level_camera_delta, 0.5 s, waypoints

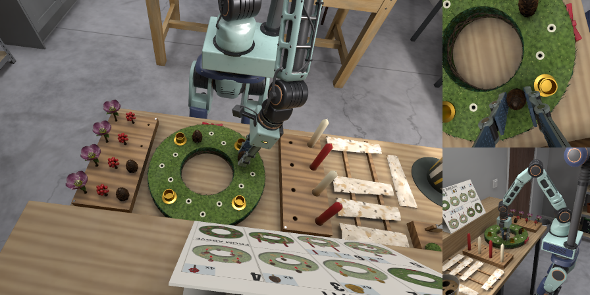R 119 676 421, -21 98 1, 7 0 100, 31. Base. Camera 716, 6 83 55, 100 -7 0

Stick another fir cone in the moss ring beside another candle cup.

R500486500500499500515
